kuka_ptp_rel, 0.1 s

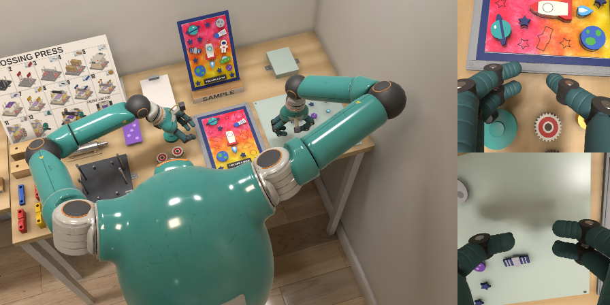R joints 75 98 -90 120 87 -59 -42, 345 -406 48, 1 0 -100, 15 99 0, 35, tips 0 -27 130, 12 25 130, -12 26 131. L joints 75 36 -68 98 -98 54 -107, 433 -82 68, 1 -58 -81, -100 -1 0, 26, tips 0 22 145, 12 -21 146, -12 -21 147. Torso joints 473. Base. Camera -483 -23 1381, 52 -10 -85, -26 -96 -4

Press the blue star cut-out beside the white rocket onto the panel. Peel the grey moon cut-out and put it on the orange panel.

R: PTP_REL {A1 -1.43, A2 2.29, A3 -0.45, A4 -0.75, A5 0.95, A6 1.69, A7 0.53}
R: GRIP(35.7)
L: PTP_REL {A1 0.59, A2 -3.02, A3 -0.48, A4 -3.31, A5 -0.39, A6 -0.36, A7 -0.29}
L: GRIP(26.2)
